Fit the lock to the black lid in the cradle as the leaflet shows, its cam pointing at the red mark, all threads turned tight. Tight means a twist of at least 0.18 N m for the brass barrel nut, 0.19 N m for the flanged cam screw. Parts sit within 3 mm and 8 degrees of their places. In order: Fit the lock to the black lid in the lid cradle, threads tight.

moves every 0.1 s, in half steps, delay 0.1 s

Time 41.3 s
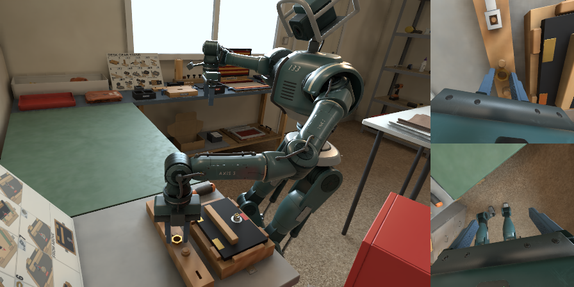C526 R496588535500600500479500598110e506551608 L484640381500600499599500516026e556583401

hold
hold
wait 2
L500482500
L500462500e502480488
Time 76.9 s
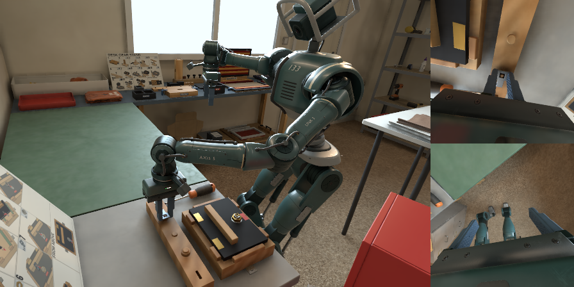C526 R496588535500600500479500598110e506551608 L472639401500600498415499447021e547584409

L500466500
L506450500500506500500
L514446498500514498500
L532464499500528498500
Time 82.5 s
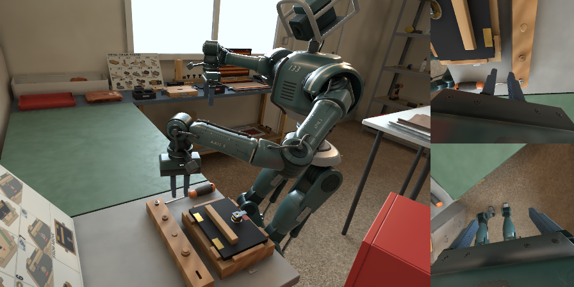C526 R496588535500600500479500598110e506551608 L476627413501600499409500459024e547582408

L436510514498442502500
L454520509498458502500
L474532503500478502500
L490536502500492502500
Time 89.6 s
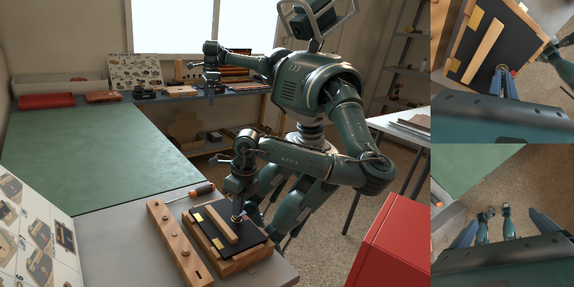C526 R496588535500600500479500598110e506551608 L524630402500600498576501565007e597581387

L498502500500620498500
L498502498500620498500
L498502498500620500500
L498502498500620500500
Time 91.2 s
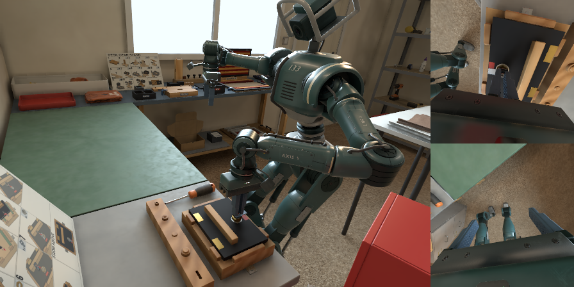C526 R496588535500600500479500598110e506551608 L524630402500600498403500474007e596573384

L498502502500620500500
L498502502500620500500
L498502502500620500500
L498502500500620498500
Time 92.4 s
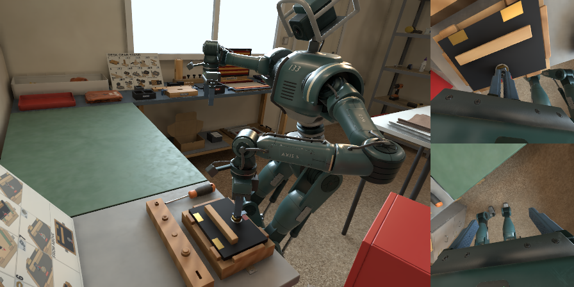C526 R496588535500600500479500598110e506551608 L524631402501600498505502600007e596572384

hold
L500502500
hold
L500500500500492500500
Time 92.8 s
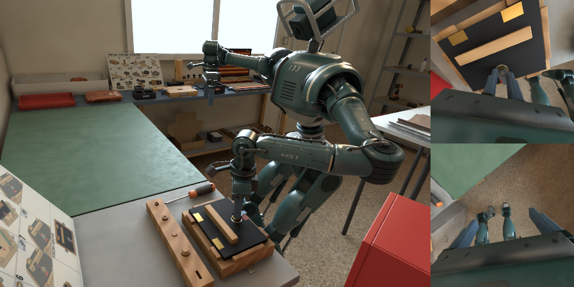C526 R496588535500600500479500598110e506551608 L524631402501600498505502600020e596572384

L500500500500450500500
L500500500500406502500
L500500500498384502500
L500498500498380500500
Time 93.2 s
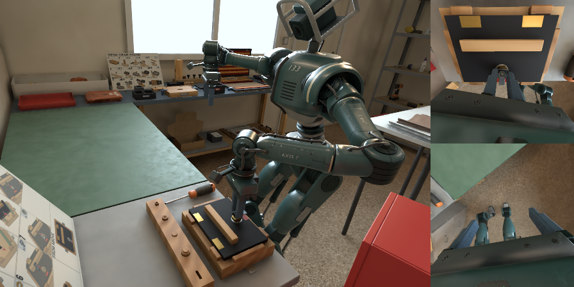C526 R496588535500600500479500598110e506551608 L524631402500600498449502586020e596572384

L500500500500380500500e498500500
L500500500500380500500
L500500500500380502500
L500500500500380502500
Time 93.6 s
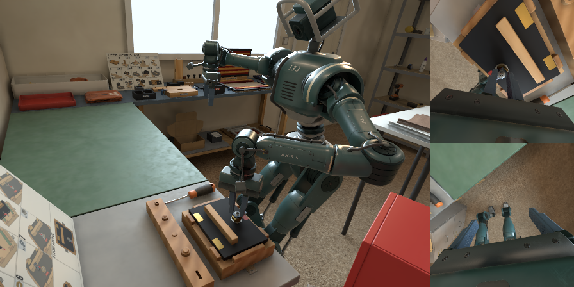C526 R496588535500600500479500598110e506551608 L524631402500600498401500514020e596573384

L502500498500380500500
L500500500500380500500
L500500500500378500500
L500500500500380500500
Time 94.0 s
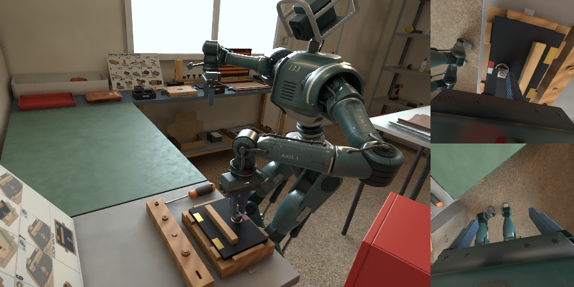C526 R496588535500600500479500598110e506551608 L524631402500600498428499431020e596574385

L500500500500380500500
L500500500500382502500
L500500500500380500500
L500500500500380500500
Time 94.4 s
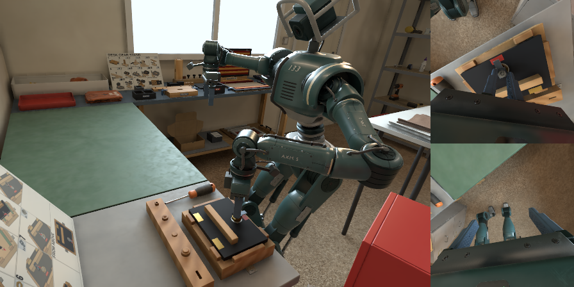C526 R496588535500600500479500598110e506551608 L524631402500600498508498400020e596576385

L500500500500380500500
L500500500500380500500
L500500500500380500500e500502500
L500500500498380500500
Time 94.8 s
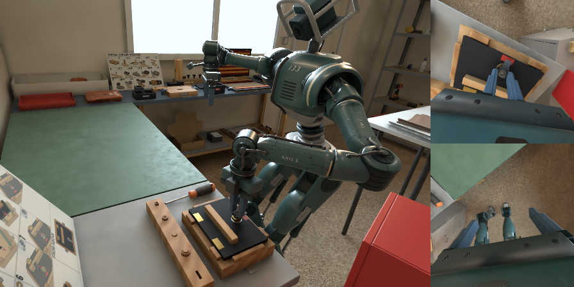C526 R496588535500600500479500598110e506551608 L524631402501600499583499444020e596577385

L500500500498380502500
L500500502500380502500
L500500500500380500500
L500500500500380500500
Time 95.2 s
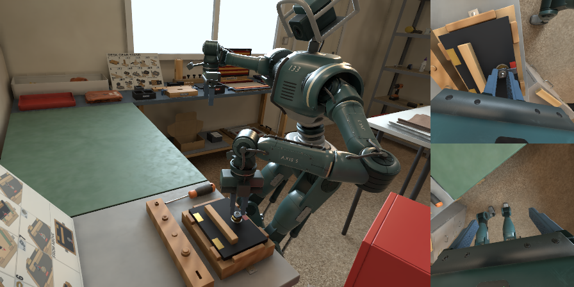C526 R496588535500600500479500598110e506551608 L524631402501600498595500530020e596579386

L500500500500380502500
L500500500500388502480
L500500500500430500500
L500500500500474500500
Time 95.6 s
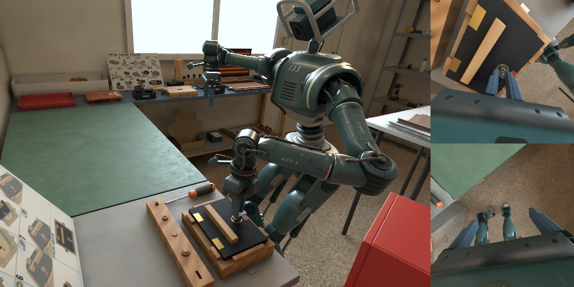C526 R496588535500600500479500598110e506551608 L524631402500600498550501587009e597582387

hold
L500500498500508500500
L500500500500550500500
L500500500500596500500
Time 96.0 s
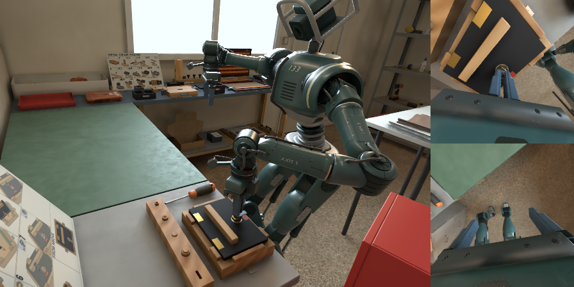C526 R496588535500600500479500598110e506551608 L524630402500600499561501580008e597581387

L500500498500616500500
L500500498500618500500
L498500498498620500500
L498500498498622500500
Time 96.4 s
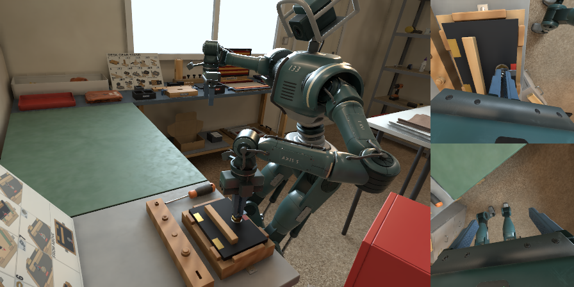C526 R496588535500600500479500598110e506551608 L524631402500600498600500504008e597579386

L498500498500620500500
L498500498500620500500
L498500498500620500500
L498500500500620500500
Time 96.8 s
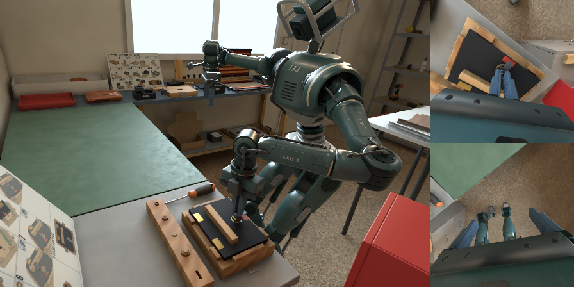C526 R496588535500600500479500598110e506551608 L524631402500600498565499424008e597577385

L496500500500620500500
L496500500500620500500
L496500500500620500500
L496500500500620500500
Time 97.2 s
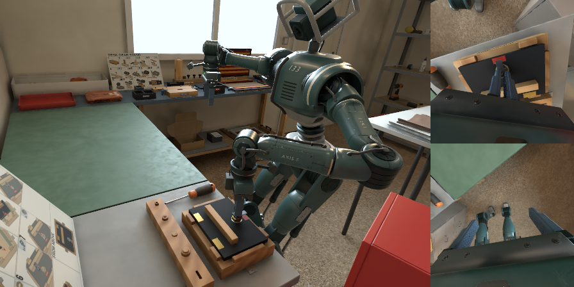C526 R496588535500600500479500598110e506551608 L524631402501600498481498402008e596575385

L496500500500620500500
L496500500500620500500
L496500502502620500500
L496500502502620500500
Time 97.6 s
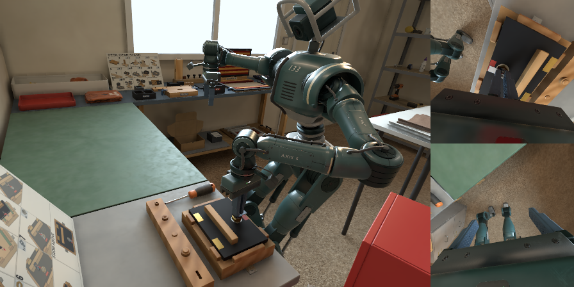C526 R496588535500600500479500598110e506551608 L524631402501600498412500453008e596574384

L498500500502620500500
L498500500502620500500
L498500500500620500500
L498500500500620500500
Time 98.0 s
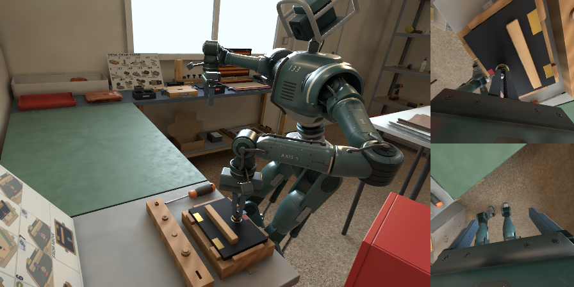C526 R496588535500600500479500598110e506551608 L524631402501600498408502539008e596573384

L498500500500620500500
L500500500502620500500
L500500500502622500500
L500500500500612500500
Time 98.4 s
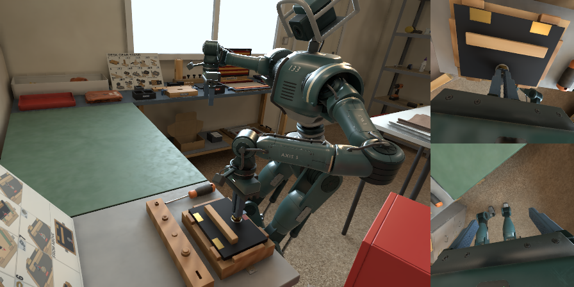C526 R496588535500600500479500598110e506551608 L524631402500600498474502596008e596572384

L500500500500570500500
L500500500500526500500
hold
hold
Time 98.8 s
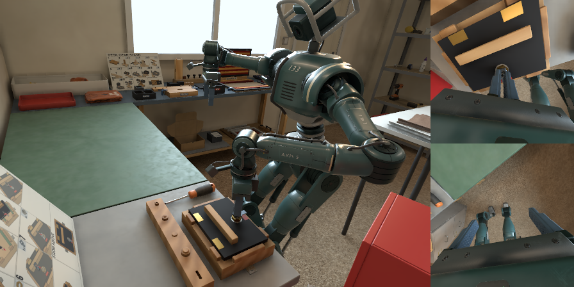C526 R496588535500600500479500598110e506551608 L524631402500600498505502600008e596572384

L500500500500500500513
hold
hold
hold
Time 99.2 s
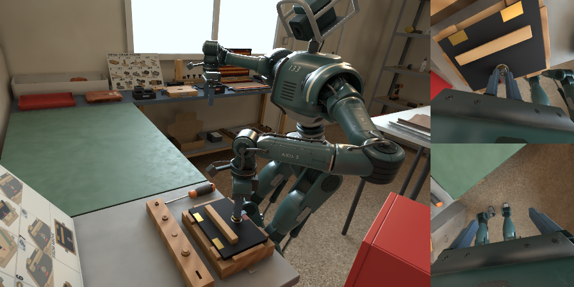C526 R496588535500600500479500598110e506551608 L524631402500600498505502600021e596572384

L500500500500492500500
L500500500500450500500
L500500500500406500500
L500500500500384500500
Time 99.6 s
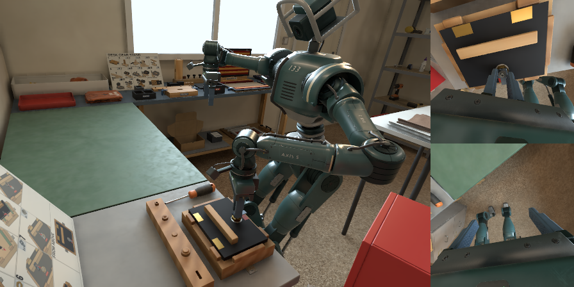C526 R496588535500600500479500598110e506551608 L524631402500600498470502595021e596572384

L500500500500380500500e500498500
L500500500498380500500
L500500498498380500500
L500502500500380502500
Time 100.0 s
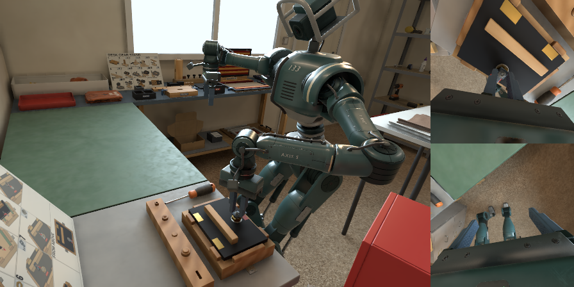C526 R496588535500600500479500598110e506551608 L524631402501600498407501536021e596572384

L500500500500378502500
L500500500500378500500
L500500500500380500500
L500500500500380500500
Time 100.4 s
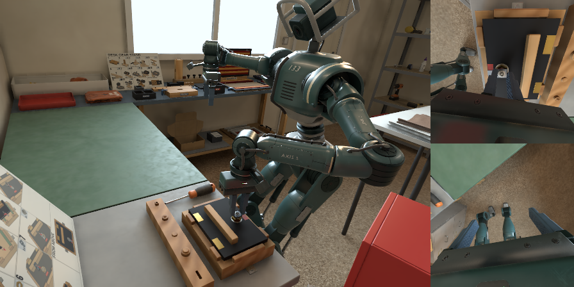C526 R496588535500600500479500598110e506551608 L524631402500600498414499449021e596574384

L500500500500380500500
L500500500500380500500
L500500500500382500500
L500500500500380500500
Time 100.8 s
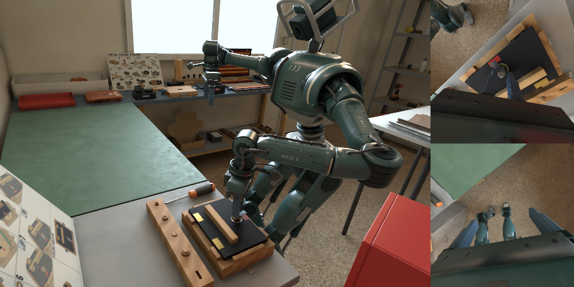C526 R496588535500600500479500598110e506551608 L524631402500600498486498401021e596575385

L500500500498380500500
L500500500498380500500
L500500500500380502500e502500500
L502500500500380502500
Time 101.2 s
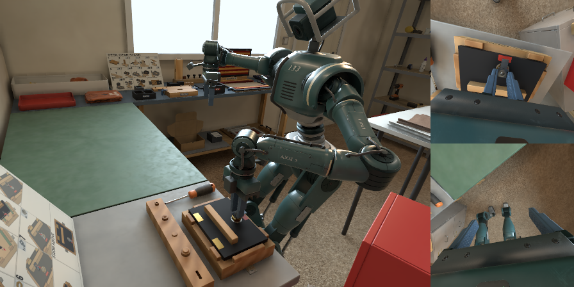C526 R496588535500600500479500598110e506551608 L524631402500600498568498427021e596577385

L500500500500380502500
L500500502500378500500
L500500500500380500500
L500500500500380500500
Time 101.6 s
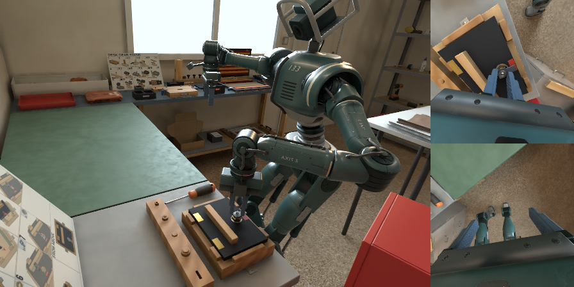C526 R496588535500600500479500598110e506551608 L524631402501600498600500508021e596579386

L500500500500380502500
L500502500500380502500
L500500500500388500479
L500500500500430500500
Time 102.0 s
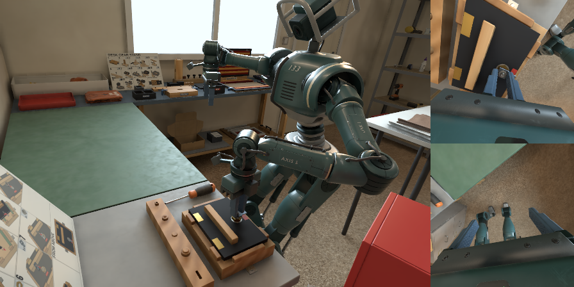C526 R496588535500600500479500598110e506551608 L524631402500600498558501582019e597582387

L500500500500474500500
hold
hold
hold
L500500498500510500500
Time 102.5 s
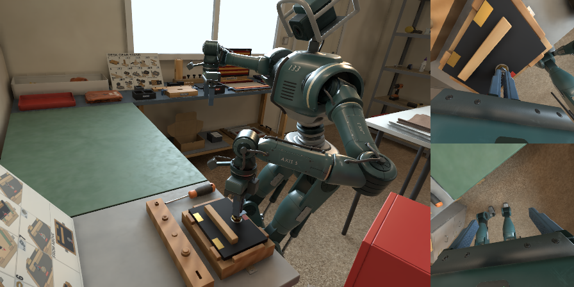C526 R496588535500600500479500598110e506551608 L524631402500600499548501588007e597582387

L500500498500550500500
L500500498500594500500
L500500498500616500500
L498500498500620500500
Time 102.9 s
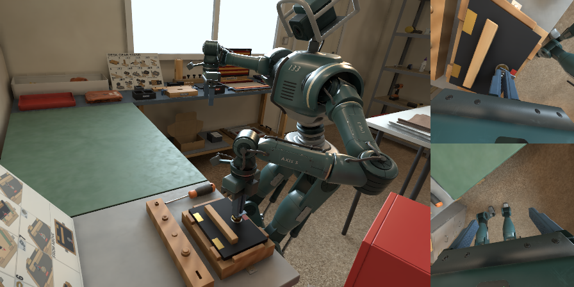C526 R496588535500600500479500598110e506551608 L524631402500600499583501556007e597580386

L498500500500620500500
L498500500500620500500
L498500500500620500500
L498500500500620500500
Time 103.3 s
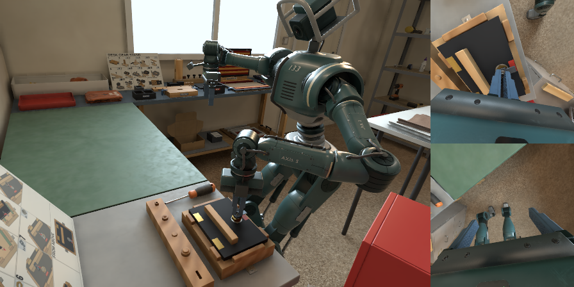C526 R496588535500600500479500598110e506551608 L524631402500600499596499471007e596578386

L498500500500620500500
L498500500500622500500
L498500500500620500500
L498500500500620500500
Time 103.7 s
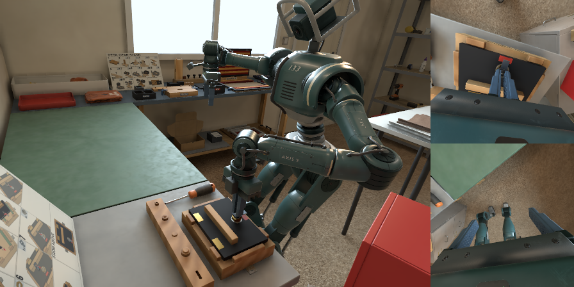C526 R496588535500600500479500598110e506551608 L524631402500600498537498407007e596576385

L498500500500620500500
L498500500500620500500
L498500500500620500500
L498500500500622500500
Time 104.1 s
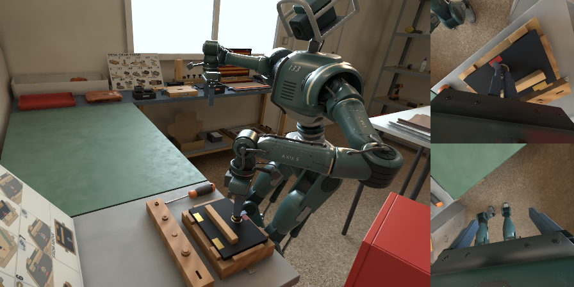C526 R496588535500600500479500598110e506551608 L524631402500600498450499413007e596574385

L498500500500620500500
L498500500500620500500
L498500500500620500500
L498500500500620500500
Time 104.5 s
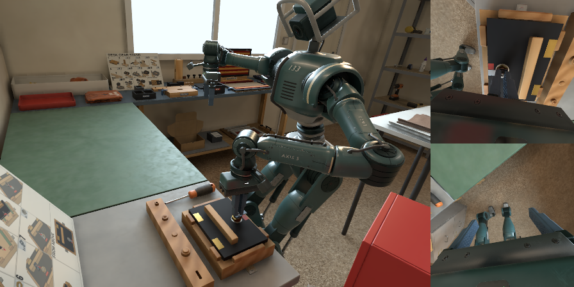C526 R496588535500600500479500598110e506551608 L524631402500600498401500485007e596573384

L498500500500620500500
L498500500500620498500
L498500500500620498500
L498500500500620500500
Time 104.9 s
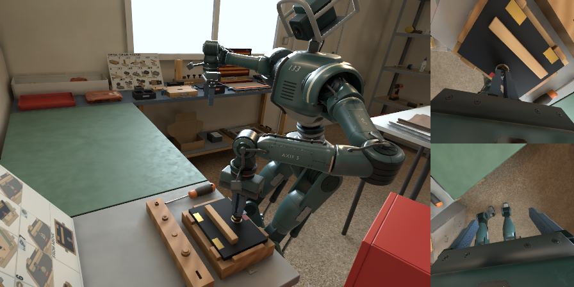C526 R496588535500600500479500598110e506551608 L524631402501600498426502567008e596572384

L498500500502620500500
L498500500502614500500
L498500500500570500500
L498500500500526502500
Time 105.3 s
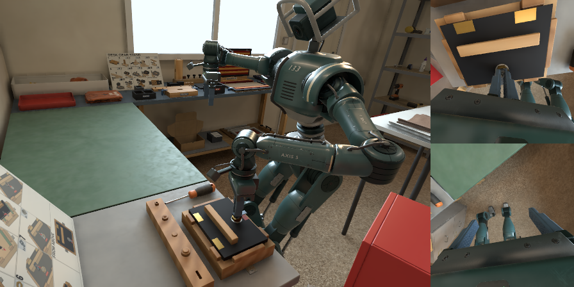C526 R496588535500600500479500598110e506551608 L524631402501600498500502600008e596572384

hold
hold
L498500500500500500513
hold
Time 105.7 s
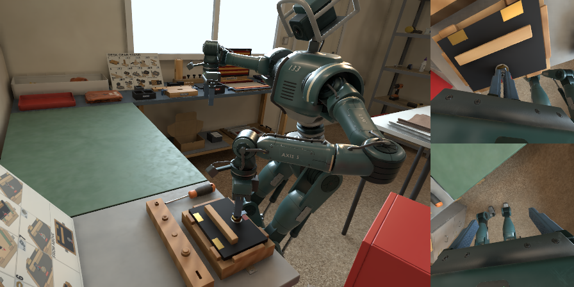C526 R496588535500600500479500598110e506551608 L524631402500600498505502600007e596571384

L500500500500498500500
hold
L500500500500492500500
L500500500500450500500
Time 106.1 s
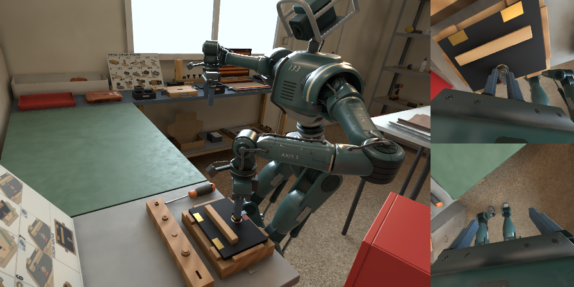C526 R496588535500600500479500598110e506551608 L524631402500600498504502600020e596572384

L500502500500404500500
L500502500500384500500
L500500500498380500500
L500500500498380500500e498500500
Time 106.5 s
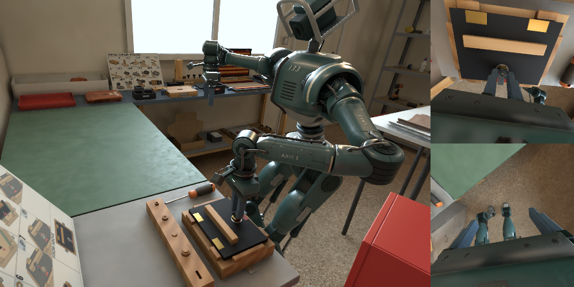C526 R496588535500600500479500598110e506551608 L524631402500600498439502580021e596573384

L500500500500380502500
L500498500500380502500
L500500500500380500500
L500500500500382500500
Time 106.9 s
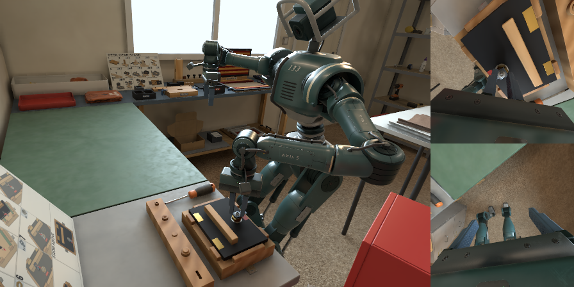C526 R496588535500600500479500598110e506551608 L524631402500600498400500502021e596573384

L500500500500380500500
L502500500500380500500
L500500500500380500500
L500502500500380500500
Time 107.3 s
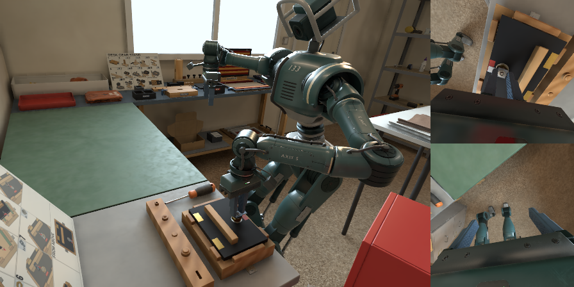C526 R496588535500600500479500598110e506551608 L524631402500600498435499424021e596574385

L500500500500380502500
L500500500500380500500
L500500500500380500500
L500500500500380500500
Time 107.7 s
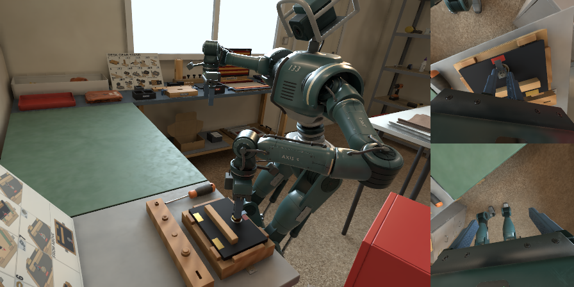C526 R496588535500600500479500598110e506551608 L524631402500600499519499402021e596576385

L500500500498380500500
L500500500500380500500e500502500
L500500500500380502500
L500500500500380502500
